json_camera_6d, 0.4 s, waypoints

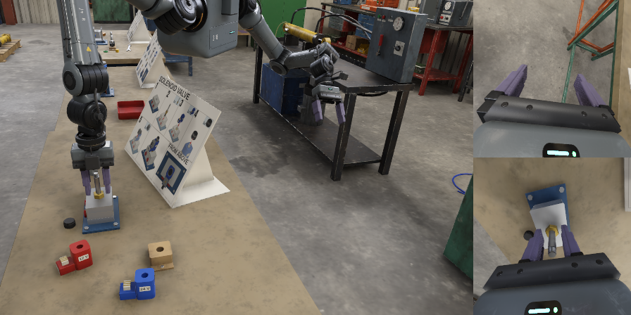R -358 79 989, -4 89 45, 96 -8 25, 36. L 341 -140 1393, 9 96 -27, -90 -4 -44, 94. Base. Camera 619, 5 -89 -45
{"right": {"position": [-0.358, 0.079, 0.989], "rotation": [-0.264, -0.445, 0.856, 0.964, -0.082, 0.254], "gripper": 0.036}, "left": {"position": [0.341, -0.140, 1.393], "rotation": [0.433, -0.282, -0.856, -0.897, -0.041, -0.440], "gripper": 0.094}, "base": [0.000, 0.000, 0.000]}

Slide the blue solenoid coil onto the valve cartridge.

{"right": {"position": [-0.356, 0.039, 0.958], "rotation": [-0.265, -0.446, 0.855, 0.963, -0.083, 0.255], "gripper": 0.036}, "left": {"position": [0.341, -0.141, 1.393], "rotation": [0.433, -0.282, -0.856, -0.897, -0.041, -0.440], "gripper": 0.094}, "base": [0.000, 0.000, 0.000]}
